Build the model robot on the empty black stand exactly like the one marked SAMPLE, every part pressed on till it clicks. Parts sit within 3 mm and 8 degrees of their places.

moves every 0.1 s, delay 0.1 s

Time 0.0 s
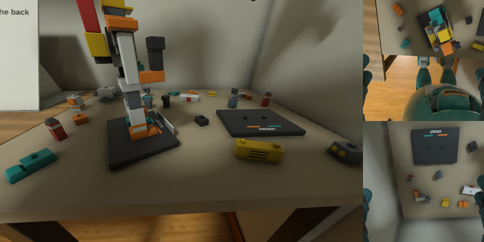C529 R544474317500600501400500496126t500425646i512574647m488574647e490423266 L463452290500600500600500504126t500575645i512426647m488426647e393410271 E497529

hold
B498502500
B493508500
B486515500
B479522500
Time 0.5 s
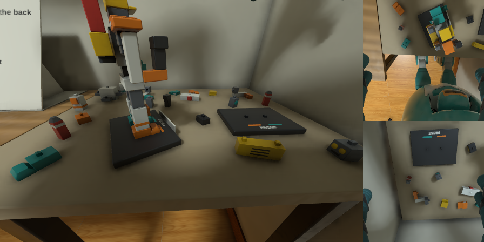C529 R544474318500600501400500496126t500425646i512574647m488574647e490422266 L463452290499600499600501504126t500575645i512426647m488426647e393410271 E497529

B474528500
B472531500
B471532500
B472531500
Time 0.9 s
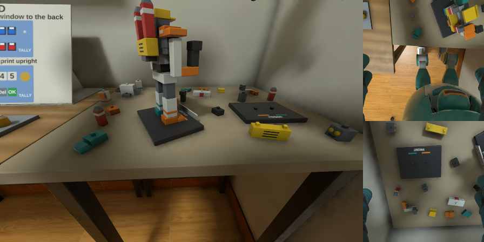C529 R544474317500600501400500496126t500425646i512574647m488574647e490423266 L463452290500600500600500504126t500575645i512426647m488426647e393410271 E497529

B475528500
B479523500
B485516500
B491509500
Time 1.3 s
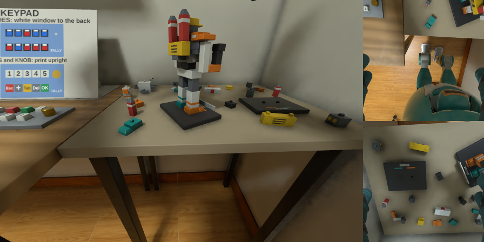C529 R544474317500600501400500496126t500425646i512574647m488574647e490423266 L463452290500600500600500504126t500575645i512426647m488426647e393410271 E497529

hold
hold
hold
hold
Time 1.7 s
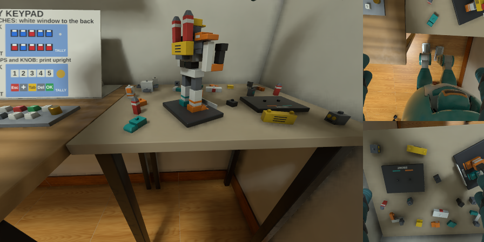C529 R544474318500600501400500496126t500425646i512574647m488574647e490423265 L463452290500600500600500504126t500575645i512426647m488426647e392410270 E497529

hold
hold
hold
R507505495t500503500i500497500m500497500 Lt500497500i500503500m500503500
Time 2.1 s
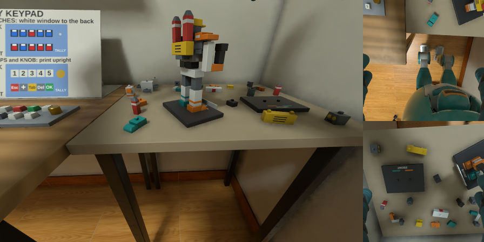C529 R544474317500600501400500496126t500425646i512574647m488574647e490423266 L463452290500600500600500504126t500575645i512426647m488426647e393410271 E497529

R515510487t500512500i500489500m500489500e500507505 Lt500488500i500512500m500512500
R524516479499501500500i500488500m500488500e501511510 Lt500488500i500512500m500512500
R532521473498502500500t500510499i500489499m500489499 Lt500490500i500511500m500511500
R539526468497503499500t500507499i500490499m500490499 Lt500493500i500511500m500511500
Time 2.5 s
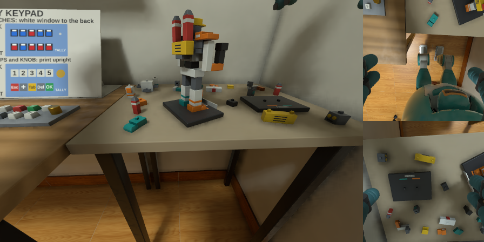C529 R554481309500600500400500497107t500437646i512561647m488561647e491425269 L463452290500600500600500504107t500563646i512439647m488439647e393410270 E497529

R542530464495505499500t500506500i500489500m500489500 Lt500494500i500511500m500511500
R540536463494506499500t500506500i500488500m500488500e519503526 Lt500494500i500511500m500511500
R534542464494506499500t500506500i500487500m500487500e520508527 Lt500494500i500511500m500511500
R525550465494506499500t500507500i500488500m500488500e517520528 Lt500493500i500511500m500511500
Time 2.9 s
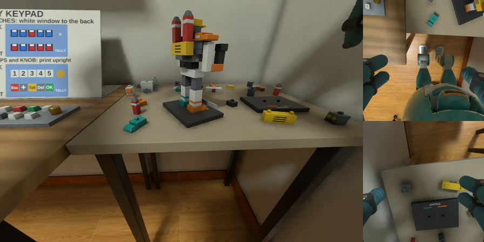C529 R571497293500600492400500505086t500444646i512548647m488548647e499427280 L463452290500600500600500504087t500556646i512451647m488451647e393410270 E497529

R516555468494506498500t500508500i500488500m500488500e512529525 Lt500492500i500511500m500511500
R508557471494506498500t500509500i500488500m500488500e507534521 Lt500491500i500511500m500511500
R502560472494506498500t500509500i500488500m500488500e505540518 Lt500491500i500512500m500512500
R501560473494506498500t500509500i500488500m500488500 Lt500491500i500505500m500505500
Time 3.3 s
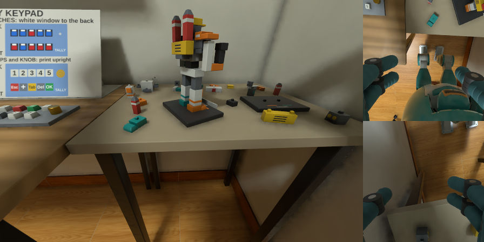C529 R576523280501599483401503514063t500454646i512534647m488534647e504442291 L463452290500600500600500504065t500546646i512464647m488464647e393410271 E497529

R501559474494506498500t500509500i500488500m500488500 Lt500492500i500505500m500505500
R500560474494506498500t500512500i500494500m500494500 Lt500490500
R500560474495506498500t500512500i500495500m500495500e506550505 Lt500497499i500504499m500504499
R501560474495506497500t500512500i500496500m500496500e509548502 Lt500486497i500513497m500513497
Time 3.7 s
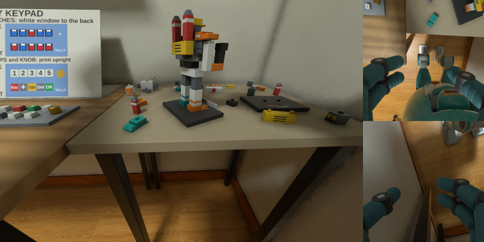C529 R576550268501596474403508523040t500466646i512524647m488524647e507464295 L463452290500600500600500504050t500536646i512469647m488469647e393410270 E497529

R501560474495506497500t500512500 Lt500498500i500501500m500501500
R500560474495506498500t500508498i500492498m500492498e506554491 Lt500487498i500508499m500508499
R500560473495506498500t500503500i500499500m500499500e502557482 Lt500501501i500494501m500494501
R499560470494506497500t500506498i500495499m500495499e500556475
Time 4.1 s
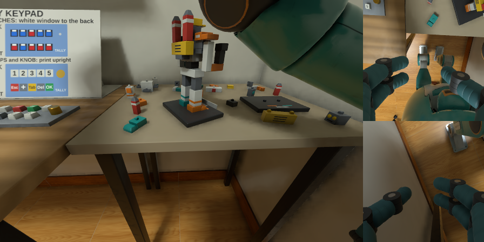C529 R576577256502594465406513531023t500477645i512518646m488518646e510488291 L463452290500600500600500504035t500527644i512475646m488475646e393410270 E497529

R497558468494506497500t500514495i500491497m500491497e500551473
R495553465495506497500t500501501i500502501m500502501e500545471
R493550461495505497500t500496502e501540469
R491547456495505496500i500507502m500507502e501535468
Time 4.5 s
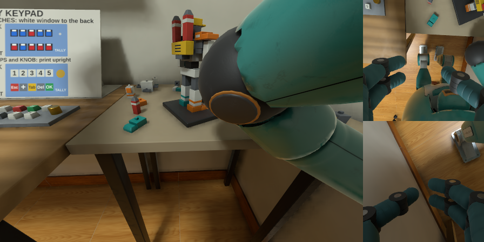C529 R574601240502590456410521538018t500482644i512517646m488517646e511509278 L463452290500600500600500504044t500531645i512470646m488470646e393410270 E497529

R489544454495506496500e501531468
R488543453495506497500e503529469
R488542452495505496500e507527470
R488542452495505496500e510525471
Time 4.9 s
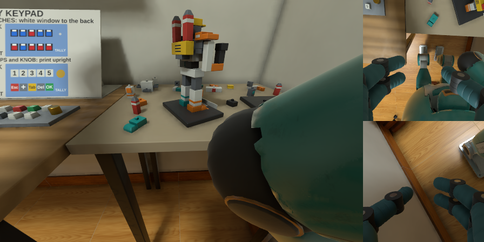C529 R569621219503586448415529543025t500478645i512520647m488520647e513522265 L463452290500600500600500504044t500531645i512469646m488469646e393410271 E497529

R487542452495505496500
R487542452495505496500
R488542453495505496500
R489542454496504497500e521525460
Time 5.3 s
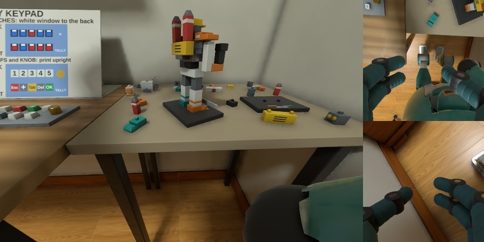C529 R564640198504581441420538547025t500478645i512521647m488521647e522533252 L463452290500600500600500504044t500531645i512469646m488469646e393410270 E497529

R488540456497503497500e521522456
R488535460
R492529470500501499500
R494522477
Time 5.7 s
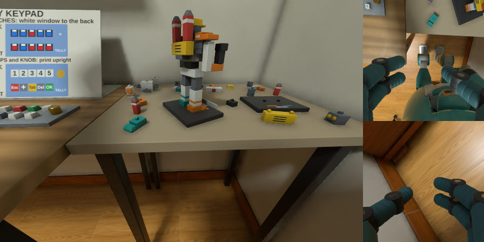C529 R560655180504578438423542547025t500478645i512521647m488521647e532542235 L463452290500600500600500504044t500531645i512469646m488469646e393410271 E497529

R496516484501501500500
R497509492
hold
hold
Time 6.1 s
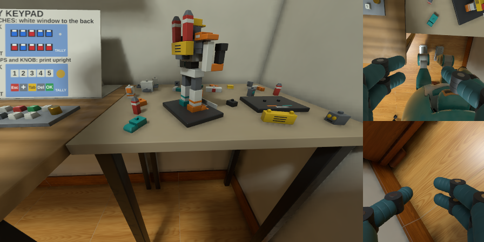C529 R558660175504578438423542548025t500478645i512521647m488521647e537543228 L463452290500600500600500504044t500531645i512469646m488469646e393410271 E497529

hold
hold
hold
Re504500505
Re506501508
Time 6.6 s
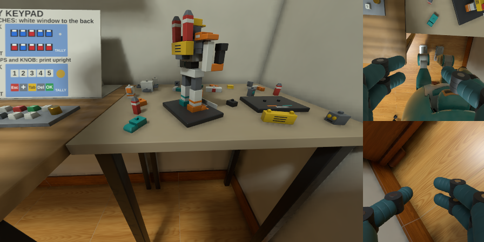C529 R558660176504579438423542548025t500478645i512521647m488521647e537543229 L463452290500600500600500504044t500531645i512469646m488469646e393410271 E497529

Re506501508
hold
hold
hold
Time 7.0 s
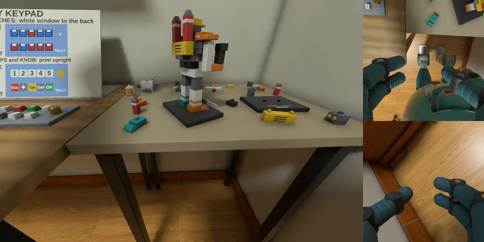C529 R559660176504579438423542548025t500478645i512521647m488521647e539544231 L463452290500600500600500504044t500531645i512469646m488469646e393410271 E497529

hold
B500496492
B499489477
B498481461
B496475448
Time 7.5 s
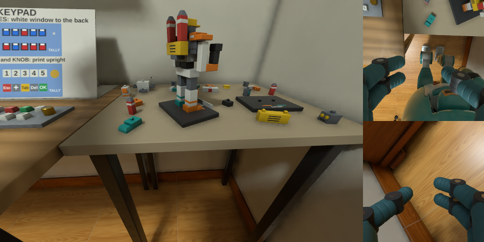C529 R559659176504579438423542548025t500478645i512521647m488521647e541544230 L463452290500600500600500504044t500531645i512469646m488469646e396410272 E497529

B496471439
B496469437
B496471441
B496475448
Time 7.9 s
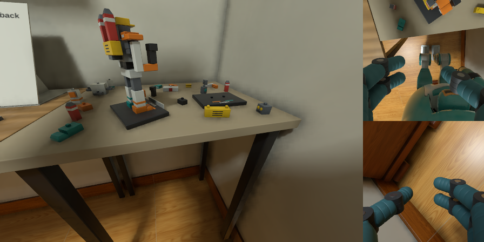C529 R558660176504579438423542548025t500478645i512521647m488521647e541544230 L463452290500600499600500504044t500531645i512469646m488469646e396410273 E497529

B497482461
B498490477
hold
hold
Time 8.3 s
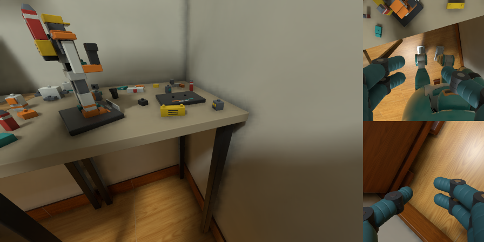C529 R558660176504579438423542548025t500478645i512521647m488521647e538544231 L463452290499600500600501504044t500531645i512469646m488469646e392410270 E497529

hold
hold
R500500500
hold
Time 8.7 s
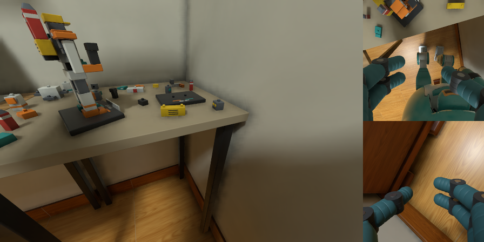C529 R558660176504579438423542548025t500478645i512521647m488521647e539544231 L463452290500600500600500504044t500531645i512469646m488469646e393410271 E497529

hold
L495503505500499500500t500495500i500505500m500505500
L489507511500496500500
L481511518501487501500t500495500
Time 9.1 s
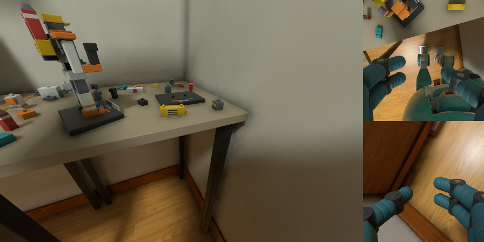C529 R558660176504579438423542548025t500478645i512521647m488521647e539544231 L460453292500600500600500507038t500528645i512472646m488472646e391411270 E497529

L476514524502477502500
L473517527503466502500t500490497i500507498m500507498
L472518528503458502500t500497499i500502500m500502500e488506493
L472517528504455502500t500491498i500507499m500507499e490504493
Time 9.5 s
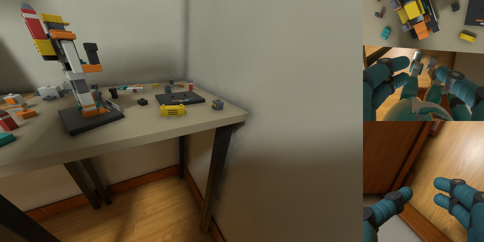C529 R558660176504579438423542548025t500478645i512521647m488521647e539544231 L449460303496600502585502552026t500521644i512477645m488477645e386415268 E497529

L471516528506454502500t500505501i500498501m500498501e491505495
L471517528506454501500t500505502e492506496
L472517528506455500500e494505497
L472518528507455500500t500503501
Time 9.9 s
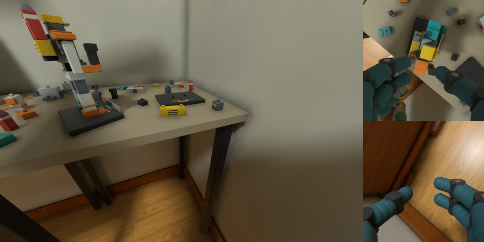C529 R558660176504579438423542548025t500478645i512521647m488521647e539544231 L436468316492600506531497595031t500525645i512476646m488476646e382417267 E497529

L472517528508455500500
L471517528508454499500
L471517528508455499500
L472518528509455499500e500504503
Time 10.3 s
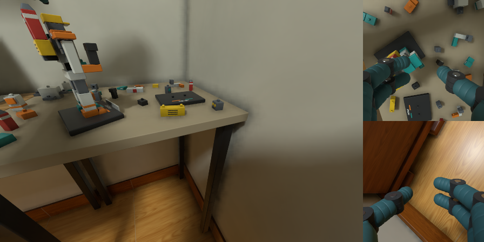C529 R558660176504579438423542548025t500478645i512521647m488521647e539544231 L423476328487599510463486592032t500526646i512476646m488476646e380421267 E497529

L472518528510455498500
L473516528510456497500
L471517528511455497500
L471518528511455497500
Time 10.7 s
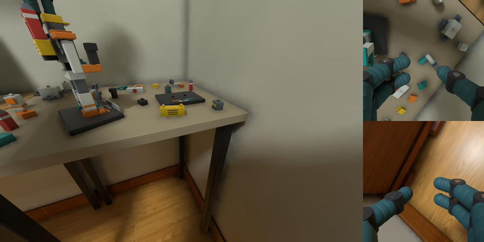C529 R558660176504579438423542548025t500478645i512521647m488521647e539544231 L412482340483598513418479553032t500526646i512476646m488476646e381423269 E497529

L471518528512455496500e504506509
L472517528513456496500e505505509
L472516528513456495500e506507511
L472518528513456494500
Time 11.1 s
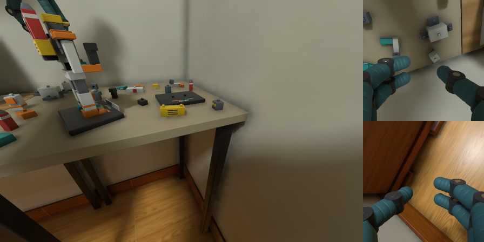C529 R558660176504579438423542548025t500478645i512521647m488521647e539544231 L399490352478596517403481485032t500526646i512476646m488476646e382426273 E497529

L472521527514458495500
L473526527513463495500
L475530525511469496500
L484533516506482498500
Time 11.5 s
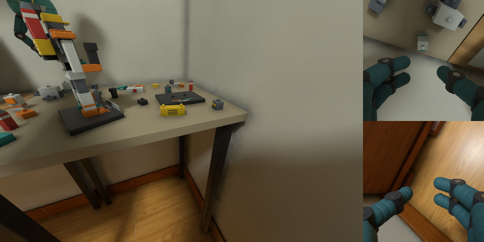C529 R558659176504579438423542548025t500478645i512521647m488521647e538544231 L386502365474594521433497426032t500526646i512476646m488476646e386434281 E497529

L493533508503494499500
L498526503
L500518500
L501509499500500500500
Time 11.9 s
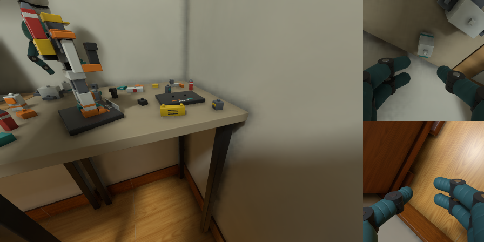C529 R558659176504579438423542548025t500478645i512521647m488521647e538544231 L384514368473594522437500423032t500526646i512476646m488476646e387440284 E497529

L500503500
hold
hold
L500508498500507500500
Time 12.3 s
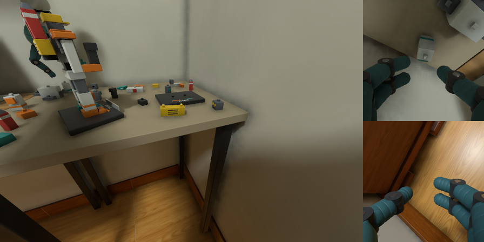C529 R558659176504579438423542548025t500478645i512521647m488521647e538544231 L384514368473594522437500422032t500526646i512476646m488476646e387440284 E497529

L500515497500514500500
L499518498500512500500
L499518499500506500500
L500515500500503500500
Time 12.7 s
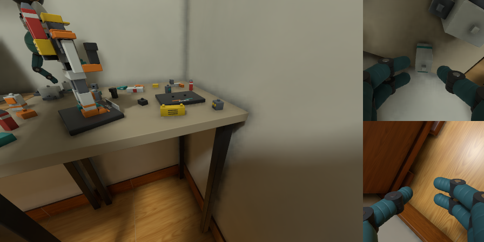C529 R558659176504579438423542548025t500478645i512521647m488521647e538544231 L384522367477594525426500433032t500526646i512476646m488476646e384443282 E497529

L501510500
hold
L500501500
Lt500495500i500503500m500503500
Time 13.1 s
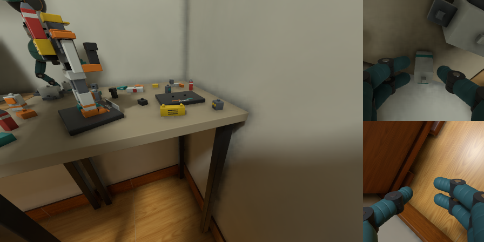C529 R558659176504579438423542548025t500478645i512521647m488521647e538544231 L384524367477594526425500434032t500526646i512476646m488476646e384444283 E497529

Lt500492500i500507501m500507501
Lt500493498i500505499m500505499
Lt500497500i500502500m500502500
Lt500496500i500505500m500505500
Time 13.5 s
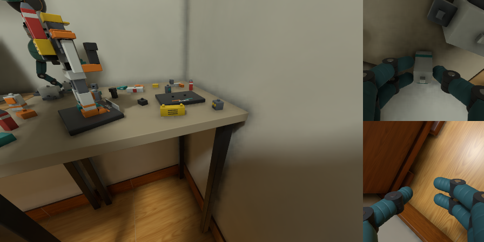C529 R558659176504579438423542548025t500478645i512521647m488521647e538544231 L384524367477594526425500434021t500519645i512481646m488481646e384444283 E497529

Lt500501501
hold
Lt500491497i500505498m500505498
Lt500480491i500511495m500511495
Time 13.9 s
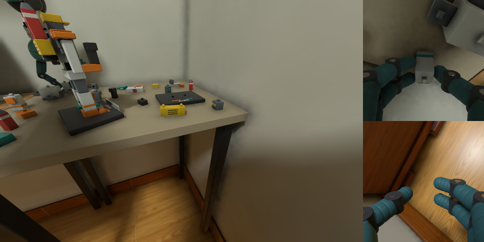C529 R558659176504579438423542548025t500478645i512521647m488521647e538544231 L384524367477594526425500434019t500520646i512483647m488484647e384444283 E497529

Lt500473487i500516493m500516493
Lt500477489
Lt500477489i500519492m500519492
Lt500477489
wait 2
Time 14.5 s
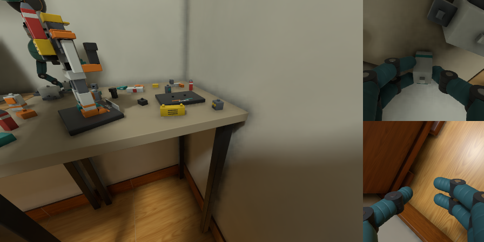C529 R558659176504579438423542548025t500478645i512521647m488521647e538544231 L384524367477594526425500434016t500516645i512483646m488483646e384444283 E497529

L500492500e502493500
L501484498499502501500
L504476491495511503500
L507473484491521505500
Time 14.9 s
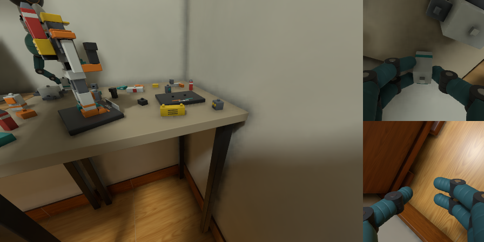C529 R558659176504579438423542548025t500478645i512521647m488521647e538544231 L385518365477594524420496439016t500516645i512483646m488483646e383440281 E497529

L509477478488532506500
L511486474485539507500
L512491472483543507500
L512494472483544506500
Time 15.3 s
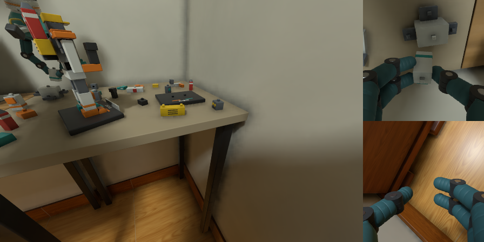C529 R558659176504579438423542548025t500478645i512521647m488521647e538544232 L389511354479596517402480493016t500516645i512483646m488483646e380435275 E497529

L512496472484544505500e495492491
L512496472484543504500
L513496471484544503500
L512497471484545502500
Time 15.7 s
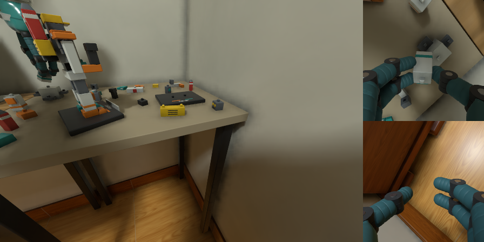C529 R558660176504579438423542548025t500478645i512521647m488521647e539544231 L394509343481598508417480553016t500516645i512483646m488483646e378433272 E497529

L512496472485544500500
L512497472485544499500
L513497472485544498500e496497493
L512497471485544497500e497496493
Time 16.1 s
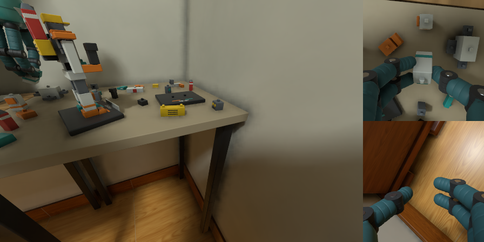C529 R558660176504579438423542548025t500478645i512521647m488521647e539544231 L400508328483598497479500598016t500516645i512483646m488483646e374433267 E497529

L512496472486544496500
L512497471486545494500
L512497471486544493500
L512497472486544492500
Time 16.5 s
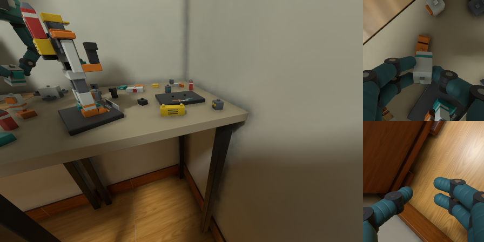C529 R558659176504579438423542548025t500478645i512521647m488521647e538544232 L406506315486598487545519588016t500516645i512483646m488483646e372432264 E497529

L513496472487544491500e498497495
L513497472487544490500
L513497471487544489500
L512499470487543488500
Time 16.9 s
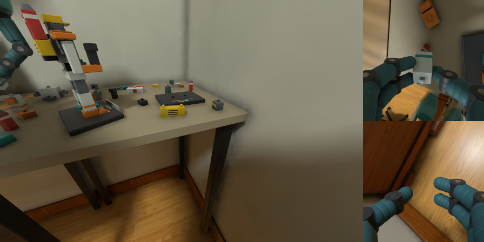C529 R558660176504579438423542548025t500478645i512521647m488521647e539544231 L411505302487596476591521536016t500516645i512483646m488483646e370433261 E497529

L513503469488541487500
L513510469490538487500
L509521479494524491500
L504529490497510496500e501506505
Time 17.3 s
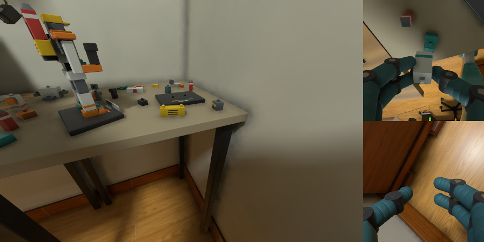C529 R558660176504579438423542548025t500478645i512521647m488521647e539544231 L416509290489595469598506483016t500516645i512483646m488483646e368435260 E497529

L502527496
L501518500
L500510500
hold
